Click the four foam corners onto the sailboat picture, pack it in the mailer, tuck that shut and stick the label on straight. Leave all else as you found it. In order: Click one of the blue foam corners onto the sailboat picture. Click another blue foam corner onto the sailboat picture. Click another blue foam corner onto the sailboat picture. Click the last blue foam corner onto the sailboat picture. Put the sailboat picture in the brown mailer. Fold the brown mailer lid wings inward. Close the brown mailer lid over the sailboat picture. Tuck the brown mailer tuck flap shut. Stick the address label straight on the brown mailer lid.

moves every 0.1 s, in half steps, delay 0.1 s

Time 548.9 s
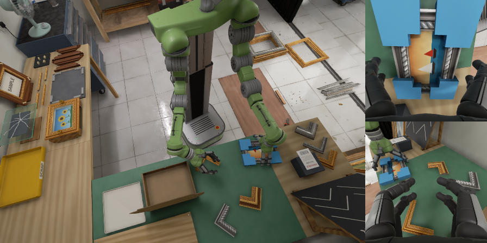C563 R523743305581553474469500405044t518470647i518530647m482530646r482470647e477725397 L601781336500600500494500600126t518594632i518407634m482406634r482593634e582716411

L501524504t500498502i500504503m500506504r500494504
Lt500501500i500499499m500499499r500501499
Lt500499501r500502498
Li500497498
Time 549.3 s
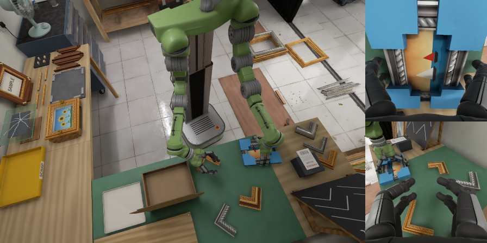C563 R523743305581553474469500405044t518470647i518530647m482530646r482470647e477725397 L601786336500600500494500600126t518594633i518409636m482409636r482591636e582717411

hold
Lm500499500
hold
L501496504
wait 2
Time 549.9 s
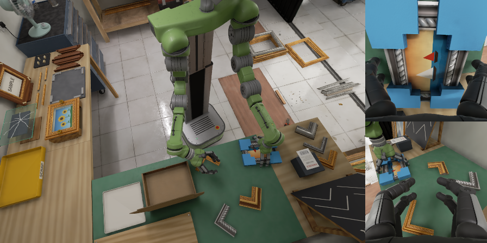C563 R523743305581553474469500405044t518470647i518530647m482530646r482470647e477725397 L601786336500600500494500600126t518594633i518406633m482405634r482594634e582717411

hold
Lt500496504i500505503m500504502r500495504
Lt500490507i500510507m500509506r500489507
Lt500488509i500512508m500511507r500488508
Lt500488508i500512508m500511508r500489507
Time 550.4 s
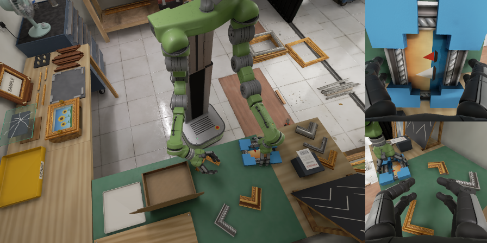C563 R523743305581553474469500405044t518470647i518530647m482530646r482470647e477725397 L601785336500600500494500600126t518587638i518412638m482411637r482587638e582717411

Lt500490506i500511507m500512507r500490506
Lt500497501i500508504m500509504r500492504
Lt500486504i500526508m500524507r500476507
Lt500474507i500544509m500542509r500458509
Lt500471507i500546508m500544508r500454508
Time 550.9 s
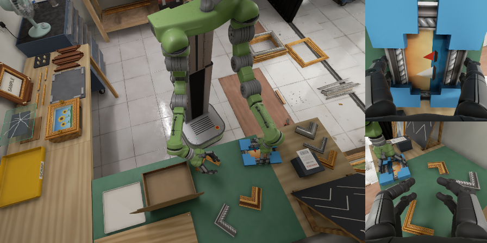C563 R523743305581553474469500405044t518470647i518530647m482530646r482470647e477725397 L601785336500600500494500600126t518580642i518420643m482420642r482581642e582717411

hold
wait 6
L499494504
L499476504
L500458502
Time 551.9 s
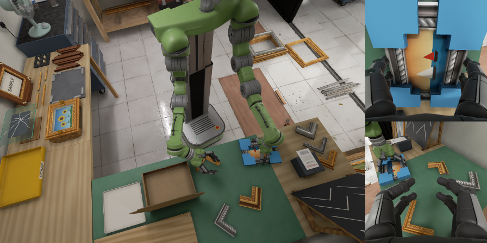C563 R523743305581553474469500405044t518470647i518530647m482530646r482470647e477725397 L601785337500600500494500600126t518580642i518420643m482420642r482580642e582718411

L500450500
L496450503500498500500
L490448502500494500500
L480450502500488500500
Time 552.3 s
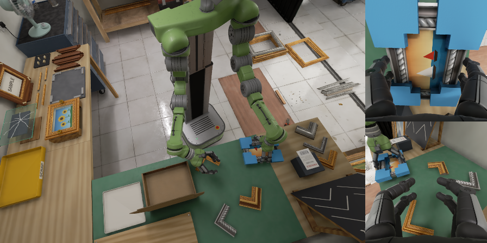C563 R523743305581553474469500405044t518470647i518530647m482530646r482470647e477725397 L601775336500600500493500600126t518580643i518420643m482420642r482580643e582715412

L464456500500478500500
L451464499500470500500
L445470498500468500500t500471507i500543508
L443472498500468500500
